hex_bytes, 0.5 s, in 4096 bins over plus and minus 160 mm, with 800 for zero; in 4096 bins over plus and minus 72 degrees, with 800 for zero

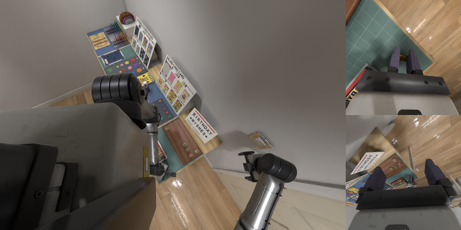R 355 607 -18, 0 100 0, 9 0 -100, 94. L -46 922 -71, 38 91 -18, -42 0 -91, 19. Base. Head 85 68. Camera 1776, 0 93 38, 100 0 0

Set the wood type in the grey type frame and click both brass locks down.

8008008008008008000007F76E55CA77980091DDC9800800800800800
